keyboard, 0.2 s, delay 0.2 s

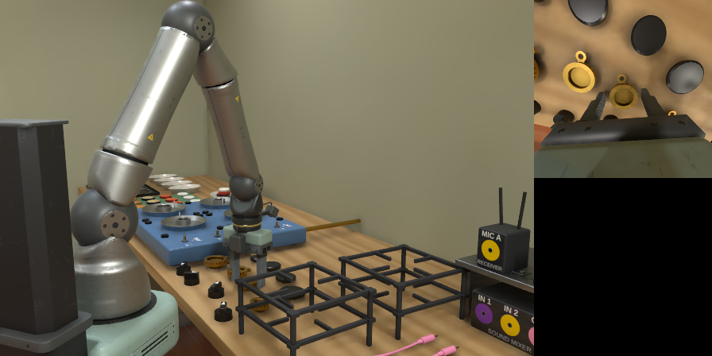R -48 432 1120, 0 100 1, 80 0 -60, 64. Base. Camera 1307, 0 17 99, 100 1 0

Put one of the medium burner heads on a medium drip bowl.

-
